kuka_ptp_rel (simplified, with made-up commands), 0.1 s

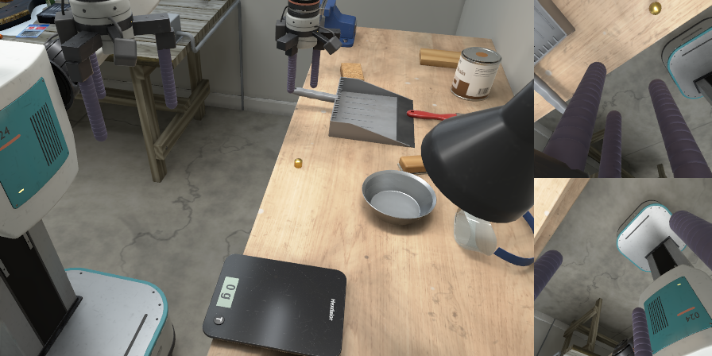R joints 153 34 71 100 98 126 -162, 424 -99 318, 0 0 -100, 0 -100 0, 116. L joints 140 46 53 88 -20 -115 48, 611 311 173, 0 1 -100, -38 -93 -1, 50. Torso joints 602. Camera 743 -582 644, -17 75 -64, 97 23 1

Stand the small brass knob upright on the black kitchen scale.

L: PTP_REL {A1 -2.21, A2 -1.16, A3 0.87, A4 0.39, A5 -1.69, A6 2.17, A7 -3.03}
